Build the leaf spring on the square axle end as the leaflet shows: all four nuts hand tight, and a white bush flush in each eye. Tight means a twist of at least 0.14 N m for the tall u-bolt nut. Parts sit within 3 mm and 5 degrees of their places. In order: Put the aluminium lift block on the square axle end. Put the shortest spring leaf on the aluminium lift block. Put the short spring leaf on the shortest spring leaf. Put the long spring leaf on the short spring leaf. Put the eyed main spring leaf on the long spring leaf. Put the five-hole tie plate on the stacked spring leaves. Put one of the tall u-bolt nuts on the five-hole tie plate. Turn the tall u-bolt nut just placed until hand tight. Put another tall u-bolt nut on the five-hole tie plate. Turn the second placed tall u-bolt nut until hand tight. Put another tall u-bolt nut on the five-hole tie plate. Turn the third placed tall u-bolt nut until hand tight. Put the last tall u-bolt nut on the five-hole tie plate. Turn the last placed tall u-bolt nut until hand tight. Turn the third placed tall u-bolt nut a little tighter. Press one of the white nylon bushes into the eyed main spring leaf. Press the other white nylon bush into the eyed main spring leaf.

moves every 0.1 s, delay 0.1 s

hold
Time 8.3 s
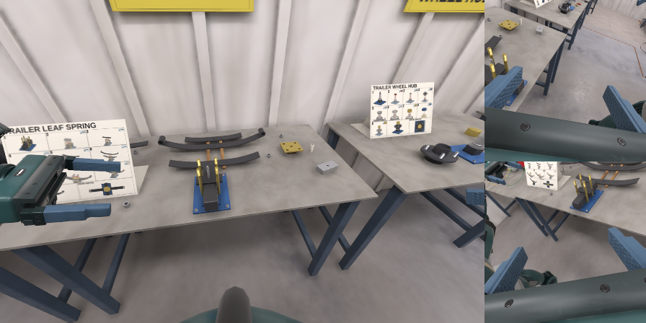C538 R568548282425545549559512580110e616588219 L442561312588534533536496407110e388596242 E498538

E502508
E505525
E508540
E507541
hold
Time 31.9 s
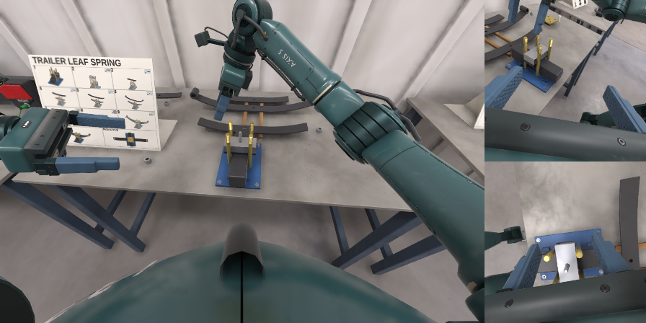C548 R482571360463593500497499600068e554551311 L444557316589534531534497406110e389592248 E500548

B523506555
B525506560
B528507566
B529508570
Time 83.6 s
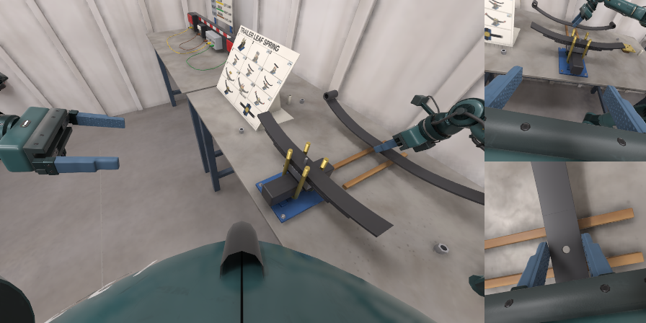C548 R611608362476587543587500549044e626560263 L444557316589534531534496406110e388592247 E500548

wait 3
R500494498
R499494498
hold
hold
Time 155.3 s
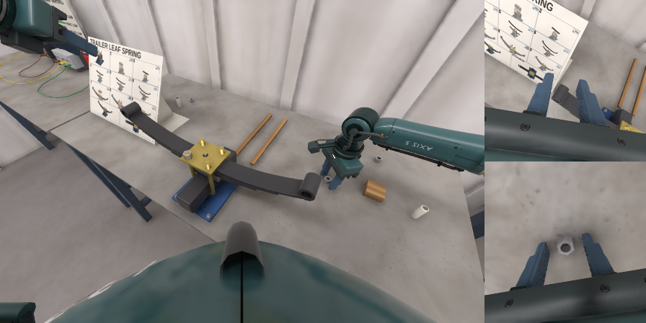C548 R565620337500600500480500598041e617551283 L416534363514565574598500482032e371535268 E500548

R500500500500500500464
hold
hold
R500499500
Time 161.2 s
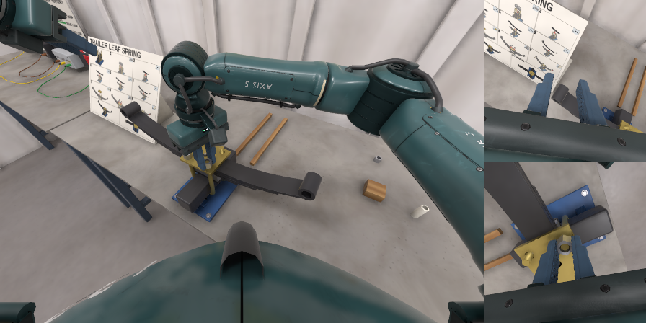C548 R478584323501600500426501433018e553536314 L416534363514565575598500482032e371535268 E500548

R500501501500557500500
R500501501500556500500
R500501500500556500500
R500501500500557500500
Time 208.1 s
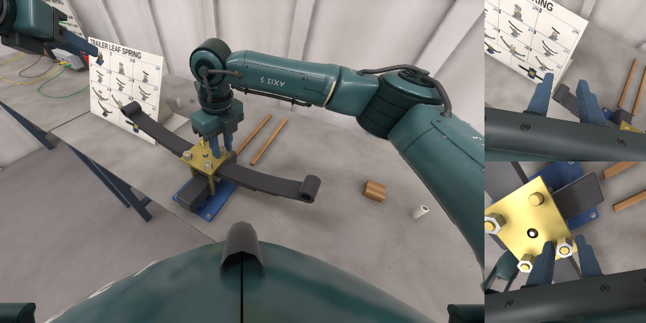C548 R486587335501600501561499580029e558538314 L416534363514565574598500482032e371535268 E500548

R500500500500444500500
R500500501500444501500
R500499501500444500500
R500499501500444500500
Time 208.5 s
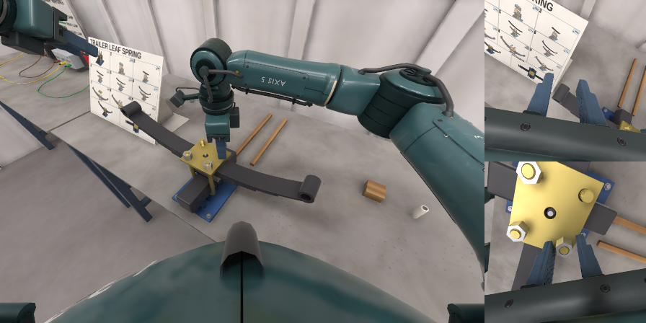C548 R486587335501600501482499598029e559538314 L416534363514565574598500482032e371535268 E500548

R499500501500444500500
R500501501500444500500
R499500500500443500500
R499500500500444500500
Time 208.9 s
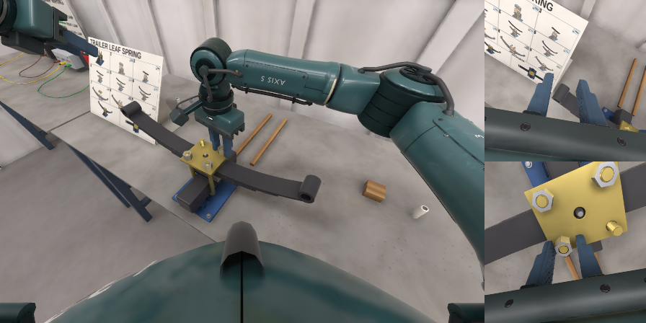C548 R486587336501600501415500552029e558538314 L416534363514565574598500482032e371535268 E500548

R499500500500444500500
R500500500500444500500
R500500500500447500500
R500500500500467500500
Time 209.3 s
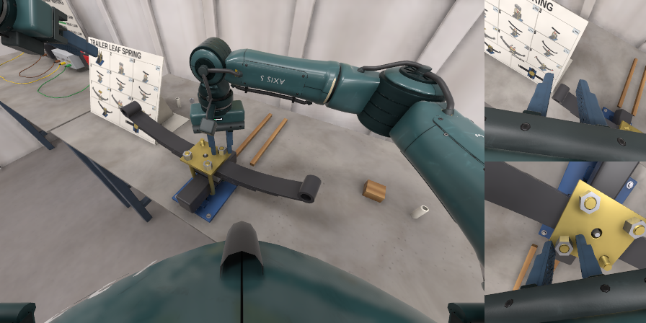C548 R485586336501600500404501472029e558537314 L416534363514565574598500482032e371535268 E500548

R499500500500488500500
hold
hold
R500500500500501500471
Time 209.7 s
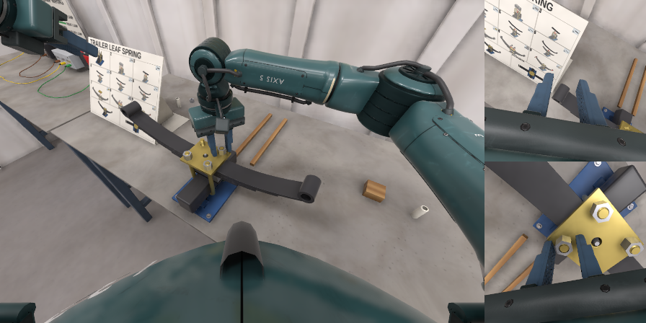C548 R485586336501600500412501453029e558537314 L416534363514565574598500482032e371535268 E500548

hold
hold
R500500500
R500500500500503500500
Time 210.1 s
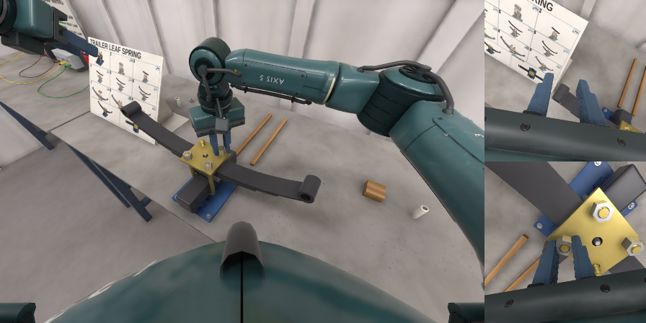C548 R485586336501600500411501454019e558537314 L416534363514565574598500482032e371535268 E500548

R500500500500523500500
R500500500500544500500
R500500500500553500500
R500500500500555500500
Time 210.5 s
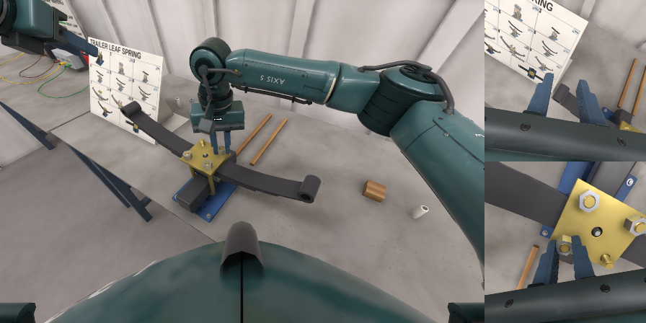C548 R486586336501600501400501495018e558537314 L416534363514565574598500482032e371535268 E500548

R500500500500555500500
R500500499500555500500
R499500499500555500500
R499500499500555500500
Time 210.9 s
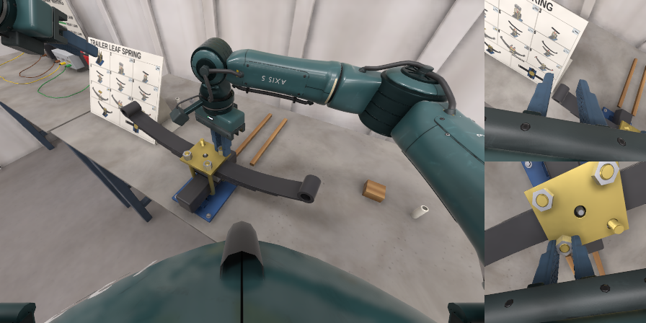C548 R486587336501600501429500570018e559537314 L416534363514565574598500482032e371535268 E500548

R499500500500555500500
R498500500500555500500
R498500500500555500500e499504500
R498500500500556500500
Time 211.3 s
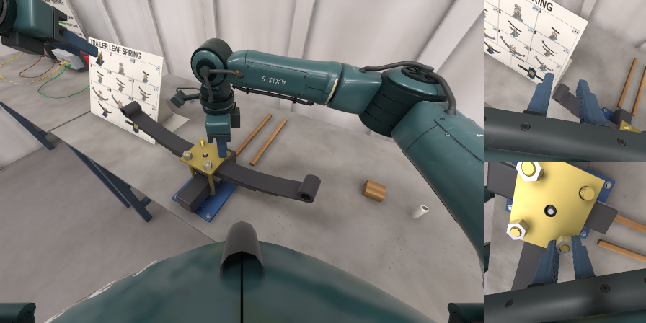C548 R486587335501600501502499600018e559537314 L416534363514565575598500482032e371535268 E500548

R498500501500555500500
R498500501500555500500
R498500501500556500500
R498500502501556500500
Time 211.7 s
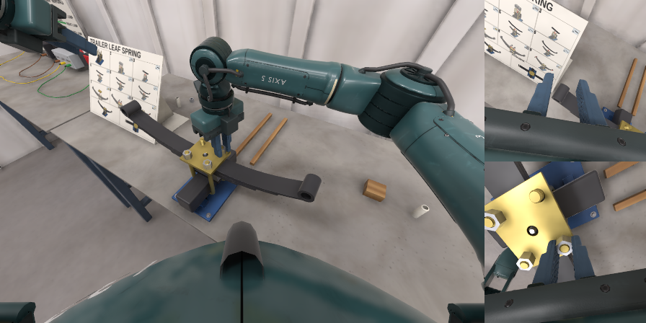C548 R486586335501600500575499566018e559538314 L416534363514565575598500482032e371535268 E500548

R498500502501555500500
R498500502501553500500
R499500503501540500500
R499500503501527500500
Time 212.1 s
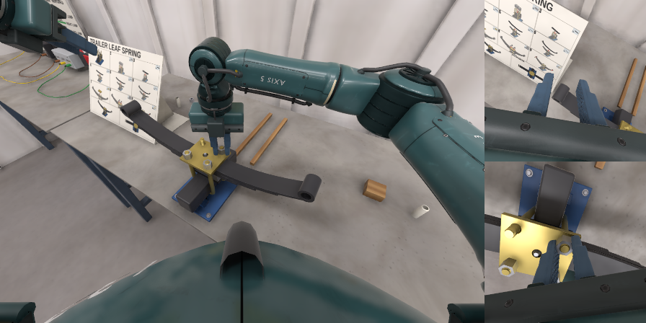C548 R486586334501600500600499494018e558538314 L416534363514565575598500482032e371535268 E500548

R499500503501520500500
R499500503500518500500
R500500503500511500500
R500500502501504500500
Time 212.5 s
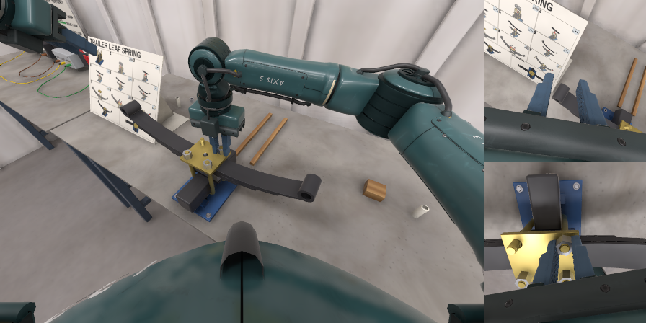C548 R485586335501600500594499466018e558538314 L416534363514565575598500482032e371535268 E500548

hold
hold
R500500502501500500513
hold
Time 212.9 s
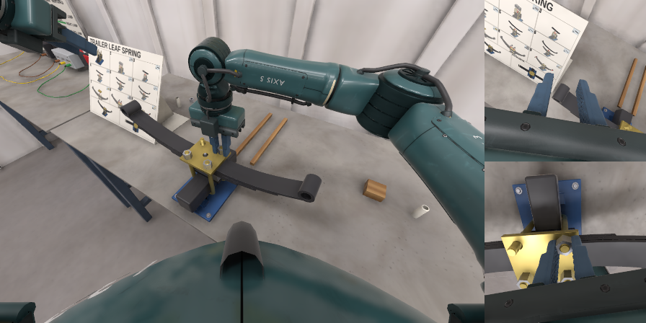C548 R485586335501600500593499464019e558538314 L416534363514565575598500482032e371535268 E500548

hold
hold
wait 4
R500497500
R500493500
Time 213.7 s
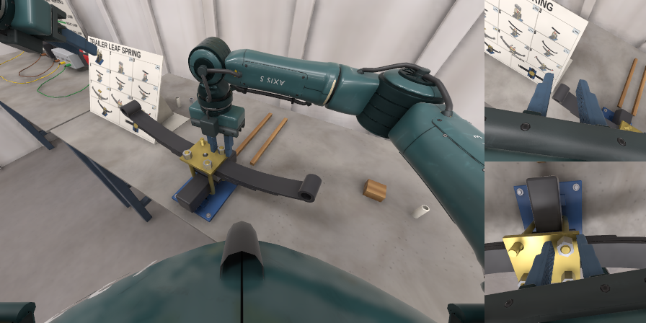C548 R485586335501600501593499464031e558538314 L416534363514565574598500482032e371535268 E500548

R500487500
R500482500
R503481500
R508482501499499500515
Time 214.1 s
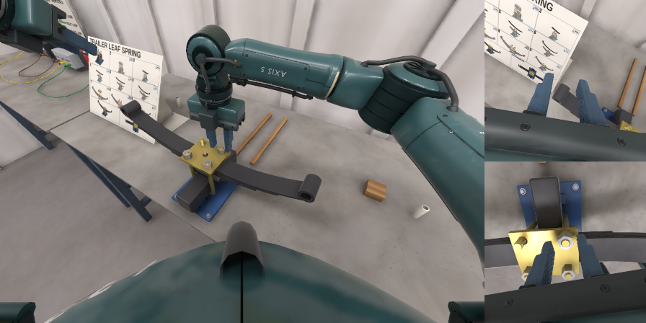C548 R485581335501600501593499464031e558535314 L416534363514565574598500482032e371535268 E500548

R515488503
R520494504
R524499504499499500500
R526501504
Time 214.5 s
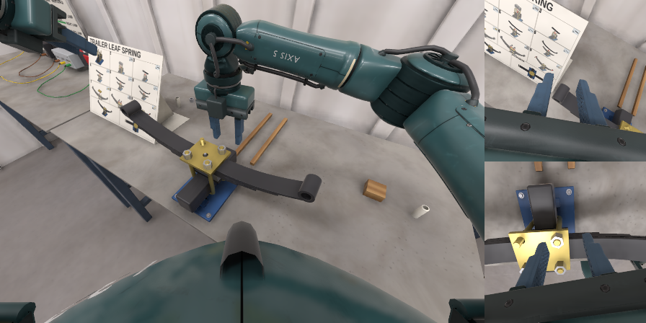C548 R491576336501600500594499465046e563533314 L416534363514565574598500482032e371535268 E500548

R527503504499499500500
R527504505499498500500
R527504505
R527504504499499500500
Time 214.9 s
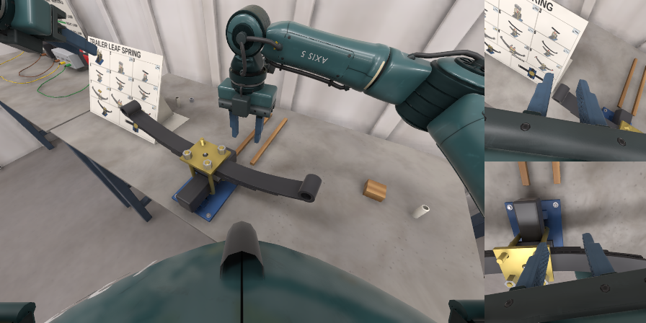C548 R503576338501600499594499467046e573534312 L416534363514565574598500482032e371535268 E500548

R527504504499499500500
R527505504499499500500
R531506504500499500500
R536507504500498500500
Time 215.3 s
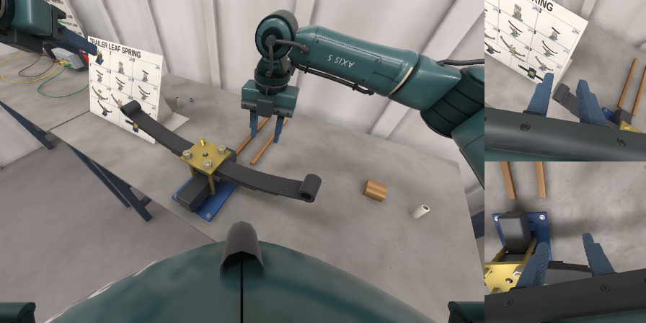C548 R514578340501600497595499469046e582536310 L416534363514565574598500482032e371535268 E500548

R544508505499498500500
R550510505498498500500
R557512505499498500500
R561514505499497500500
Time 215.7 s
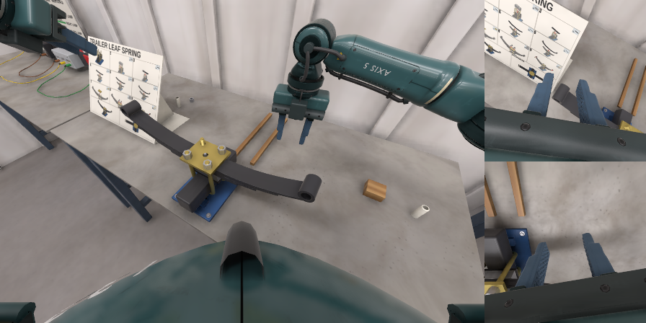C548 R533582342500600496596499471046e596538303 L416534363514565574598500482032e371535268 E500548

R563514505
R563514505500498500500
R563514504500498500500
R564513503500498500500
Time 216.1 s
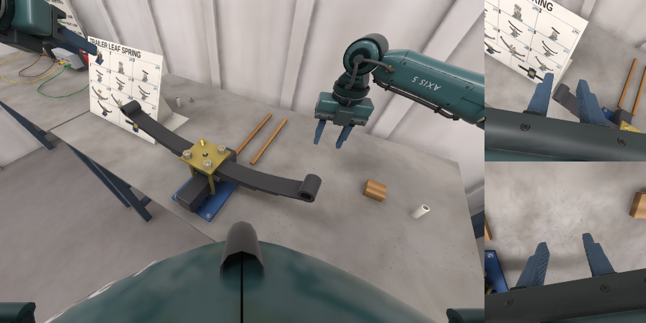C548 R559588344500600495597499475046e611541292 L416534363514565574598500482032e371535268 E500548

R563512503500498500500
R564512503501498500500
R563513502501498500500
R563513501501498500500
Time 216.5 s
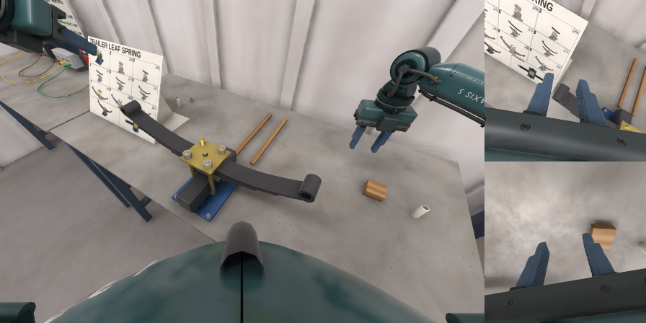C548 R587593346499600495598500478046e621542280 L416534363514565574598500482032e371535268 E500548

R563512501501498500500
R564512500502498499500
R563511500503498499500
R562512499
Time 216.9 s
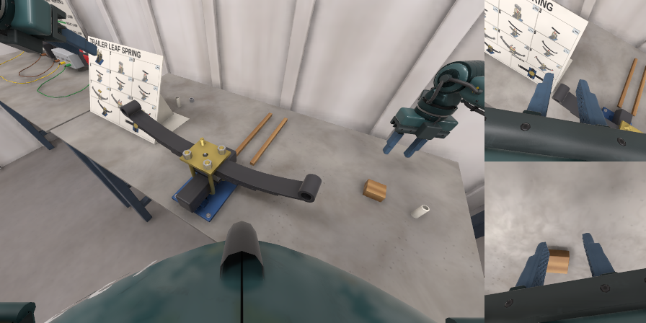C548 R614599347499600496598501481046e625543273 L416534363514565574598500482032e371535268 E500548

R556511498502499499500
R547510499503498499500
R534507499
R520504499
